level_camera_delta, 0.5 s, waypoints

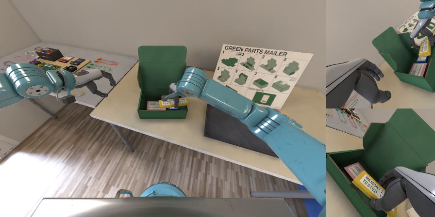R 55 405 361, 1 100 -1, -17 1 99, 39, tips 15 20 124, 21 74 125, 4 74 125. L -240 325 364, 24 93 26, -44 35 -83, 42, tips 15 -19 124, 21 -75 125, 4 -75 125. Base. Head 0 52. Camera 1318, 0 79 62, 100 0 0

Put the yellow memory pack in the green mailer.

R439558552500519501485t501515497i500490498m500494498 L500500500500500500500t500500500i500500500m500500500 B500500500
